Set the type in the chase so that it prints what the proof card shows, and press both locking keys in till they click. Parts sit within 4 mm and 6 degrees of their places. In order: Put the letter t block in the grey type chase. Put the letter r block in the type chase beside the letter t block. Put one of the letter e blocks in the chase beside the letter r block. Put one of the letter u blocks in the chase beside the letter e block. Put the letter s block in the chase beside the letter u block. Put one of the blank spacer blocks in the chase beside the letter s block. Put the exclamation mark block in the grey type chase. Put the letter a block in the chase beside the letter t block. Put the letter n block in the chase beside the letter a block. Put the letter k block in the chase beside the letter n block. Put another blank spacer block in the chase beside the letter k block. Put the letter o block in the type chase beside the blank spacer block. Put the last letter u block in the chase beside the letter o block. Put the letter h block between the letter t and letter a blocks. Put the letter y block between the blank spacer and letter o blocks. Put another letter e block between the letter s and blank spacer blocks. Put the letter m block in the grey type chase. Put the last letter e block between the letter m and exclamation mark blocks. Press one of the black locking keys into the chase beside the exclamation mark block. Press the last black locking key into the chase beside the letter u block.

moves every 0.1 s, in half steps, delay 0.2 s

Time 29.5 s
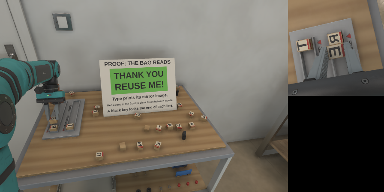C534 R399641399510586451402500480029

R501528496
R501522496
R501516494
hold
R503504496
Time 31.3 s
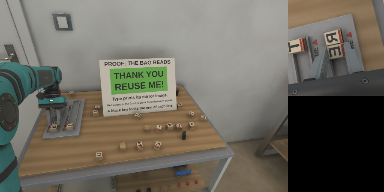C534 R399648398510586449402500481029

hold
R500488498
R503458496502502500500
R508432491502512500500
R522428480508540502500
R538446470512568500500
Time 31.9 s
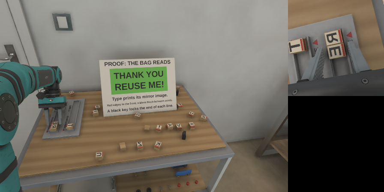C534 R399647398510586449402500481043

R549470462516592500500
R555484460516602497500
R557490461518604494500
R559492463517604492500
R561494463515604490500
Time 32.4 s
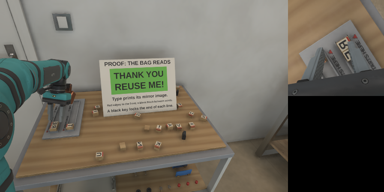C534 R405638393490589456403500523043

R563494465514604488500
R563494464512604486500
R562494465511604486500
R563496464509602484500
R564498466507600483500
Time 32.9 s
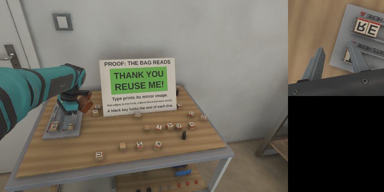C534 R417637386473594479441501581043

R564498466502600482500
R563500465500600482500
R563500463497598482500
R564502460497598482500
R567504459495596483500
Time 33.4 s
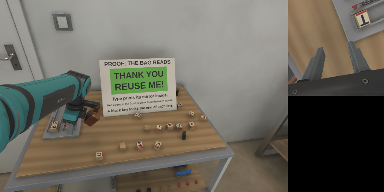C534 R429637380477597501506500600043

R570506456492598484500
R573508453489598486500
R575512450487598487500
R582514445486598491500
R585518439487594491500
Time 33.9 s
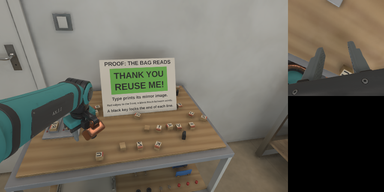C534 R442638372491599508566500575043

R581524441487580494500
R570528450489564495500
R546522466492540497500
hold
hold
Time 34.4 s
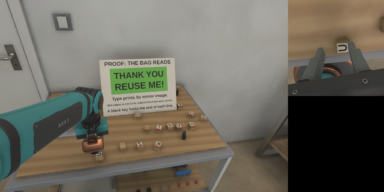C534 R458642362499600502597501526043

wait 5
R498498498
hold
hold
hold
R500520500
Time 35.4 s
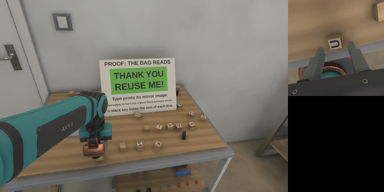C534 R461644359500600500599500517043

R500540498
R500550498
R500544498
R500526498
hold
hold
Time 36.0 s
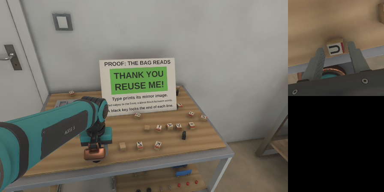C534 R461649359500600500599500517043

hold
hold
R498498500500500500477
hold
hold
R500498498
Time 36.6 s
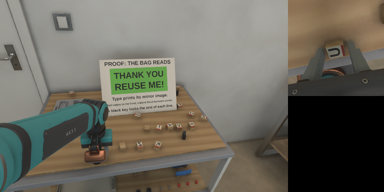C534 R461652359500600500599500517037

R500478498
R500442498
R491414505500486500500
R473408518500458500500
R453426532500430500500
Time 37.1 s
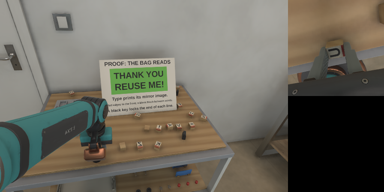C534 R461648360500600500599500517029

R441450541500410500500
R434470545500400500500
R432480547500398500500
R431486548500396500500
R433486547501396501500
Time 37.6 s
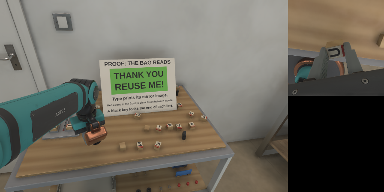C534 R451636366500600500579500562029

R432490546501396502500
R434490545501396502500
R434494544500396500500
R436494545500396500500
R435496545500396500500
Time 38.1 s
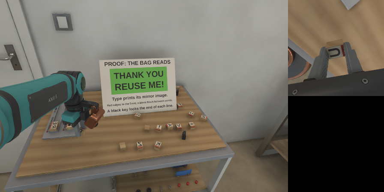C534 R440634375500600500527500596029

R435496545500396502500
R436498545500398502500
R436500545501398502500
R437502546502398501500
R435506546502396501500
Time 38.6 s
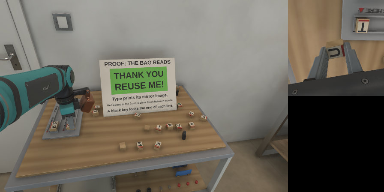C534 R426634385501600499452501588029

R433508548500396500500
R427512551500398500500
R421514554500398500500
R415518558501400502500
R416524560501410502500
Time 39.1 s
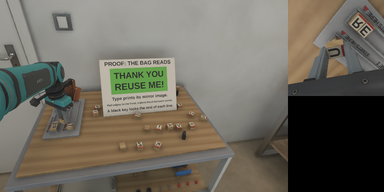C534 R413635394501600500407501536029

R424532553500426502500
R442530542500448502500
R464522524500470502500
hold
hold
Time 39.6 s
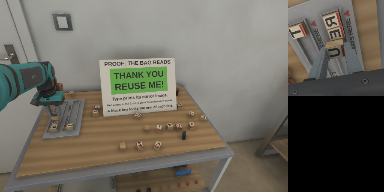C534 R399641404501600500401501487029

R500498498500498500500
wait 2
R500508498
R502520498
R502530498
R502532498
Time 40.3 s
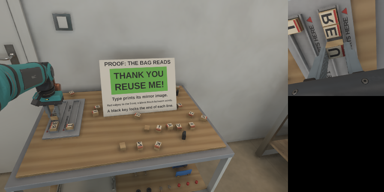C534 R397642406500600500402500480029

R500528498
R501524496
R501516494
R501510494
hold
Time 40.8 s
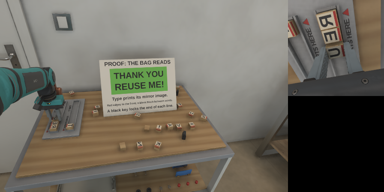C534 R397648406500600500402500480029

hold
hold
R500498498500500500514
hold
hold
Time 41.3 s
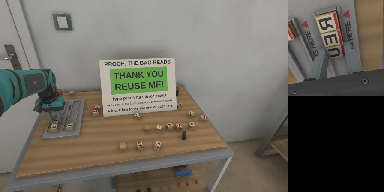C534 R397649405500600500402500480029

R502498498
R502478498
R504444499
R532424504502504500500
R579430514506512501500
R626452523508520502500
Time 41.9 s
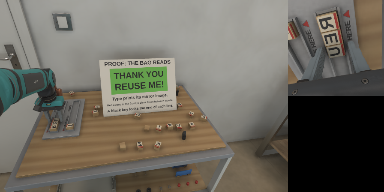C534 R397647405501600500402500480043

R657472529508526501500
R667482530508528501500
R671488532510528499500
R672490533510528499500
R673492533510528498500
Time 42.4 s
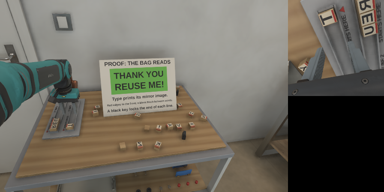C534 R418638409499600504400500492043

R674496532510530498500
R675502532510530498500
R675506533510528497500
R675510532510526497500
R675514531510524496500
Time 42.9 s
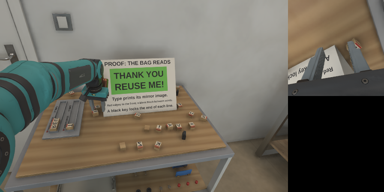C534 R448637415500600510400499509043

R673518530507522497500
R658522528507520496500
R634526523505514497500
R596524516503510497500
R555516510
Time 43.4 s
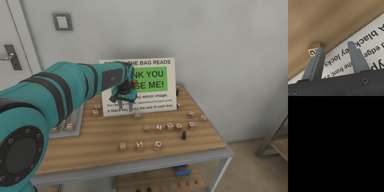C534 R482639422503599515403499526043

hold
R506502500
hold
hold
hold
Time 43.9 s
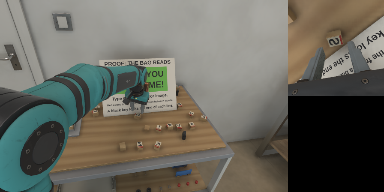C534 R497643425505599516405500532043

R499520498502498499500
R499540498502496499500
R499550498500494500500
R497542499500496500500
R497524499
R498510499
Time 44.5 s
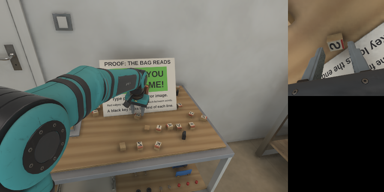C534 R497648425505598517405500530043

hold
hold
hold
R499498498500500500477
hold
hold
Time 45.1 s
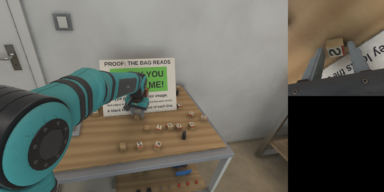C534 R497651425505598517404500529043

hold
R499476498
R498440499
R474412496500496500500
R432402489500490500500
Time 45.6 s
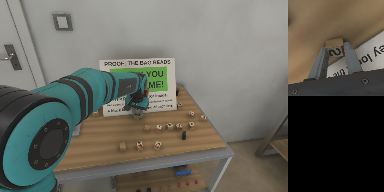C534 R497651425505598517404500529029

R385418485500484500500
R348442479500478500500
R330462476500474500500
R322476476500472500500
R320484474500472500500
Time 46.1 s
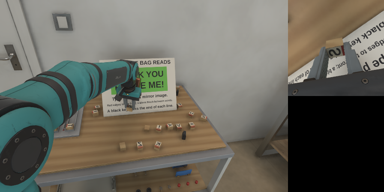C534 R484636423504598517403500523029

R318490476500472502500
R318496475500472502500
R319500475500470502500
R319506474500472502500
R320512475500472502500
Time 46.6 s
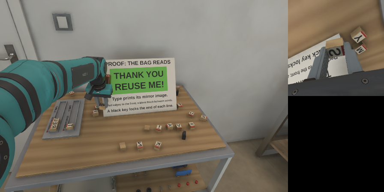C534 R449633419502598518400501504029

R321518476500476502500
R323524475500478502500
R338530477500482502500
R363534480500486502500
R403532487
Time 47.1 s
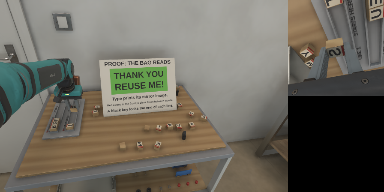C534 R415636414499598517401501487029

R443522492
R474510495500498502500
hold
hold
hold
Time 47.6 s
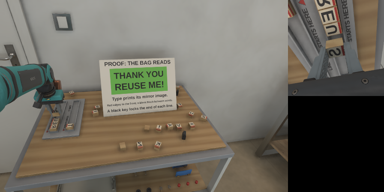C534 R396641412497598517402501481029

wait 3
R502498498
hold
hold
R502508498
R502520498
R502530498
R502532498
R501528496
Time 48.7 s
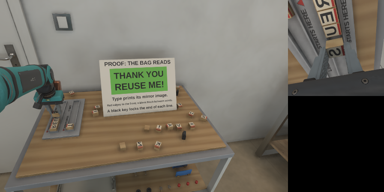C534 R396642412497598517402500480029

R501524494
R501516494
R501510494
hold
hold
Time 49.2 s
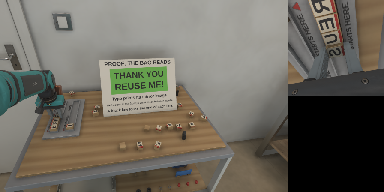C534 R396648411497598517402500480029

hold
hold
R502498498500500500514
hold
hold
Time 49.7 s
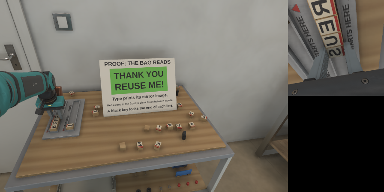C534 R396649411497598517402500480029

hold
R502478498
R505444497500502500500
R529424486500516500500
R572430467496538499500
R613452450494560501500
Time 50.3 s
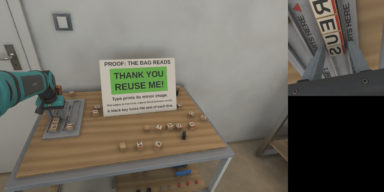C534 R396648411497599517402500480043

R639474440492574501500
R647484435490580502500
R651490434490582501500
R651494433490582502500
R649494432490582503500
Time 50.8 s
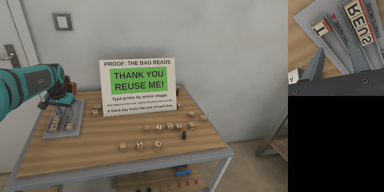C534 R413638404501599514401499511043

R647498432491582504500
R646502433491584505500
R646508434493582505500
R647512434494578505500
R646514433493572505500
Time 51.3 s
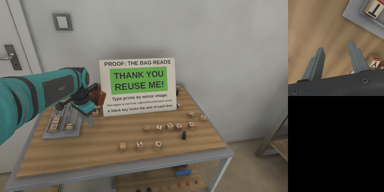C534 R441637392504600507421499561043

R647518433494566505500
R635524439495556504500
R617528448496542503500
R585526460497528501500
R550518476
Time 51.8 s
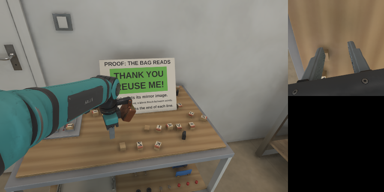C534 R472640378500600501463499593043

hold
R507502496501502498500
hold
hold
R499498498
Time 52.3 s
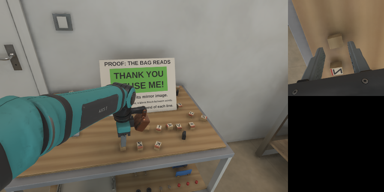C534 R483644374500600500475500597043

hold
hold
R497498497
hold
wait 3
R499520498
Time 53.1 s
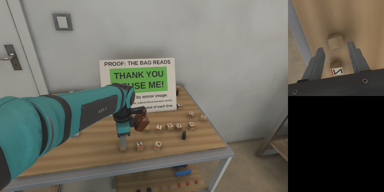C534 R483644373500600500475500597043

R499540498500498500500
R499550498
R500544500
R499528498
hold
hold
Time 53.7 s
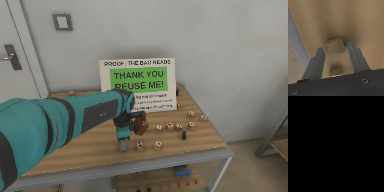C534 R483649373500600500474500597043

hold
hold
R500498500500500500477
hold
hold
hold
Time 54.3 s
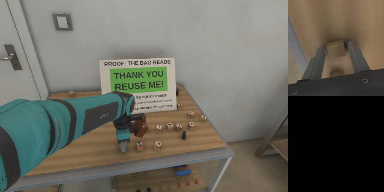C534 R482652373500600500474500597042

R499478498
R499444498
R481416507500492500500
R452406524500476500500
R417420546500458500500
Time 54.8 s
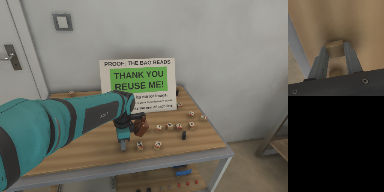C534 R483650373500600500474500597029

R389444562500442500500
R372464570500434500500
R364478574500430500500
R362484575501428503500
R361488578500426503500
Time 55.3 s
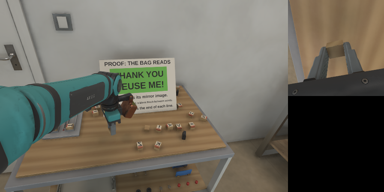C534 R468636382501600500450501586029

R361492578500424503500
R360496576501424501500
R360500577501424502500
R359504577501424502500
R358510579501426502500
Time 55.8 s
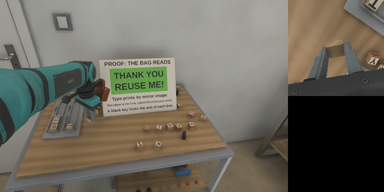C534 R442634397501600499415501552029

R356514579501430502500
R357518581500434502500
R356524580500442502500
R368530574500450502500
R387536562500462502500
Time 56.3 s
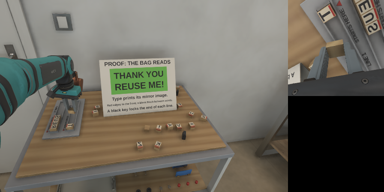C534 R414636412501600500400501506029

R418532545500474502500
hold
R480508511
hold
hold
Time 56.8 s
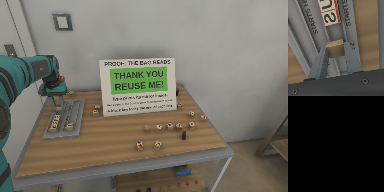C534 R394642424501600499402500481029

hold
hold
hold
R502498500
R504498501
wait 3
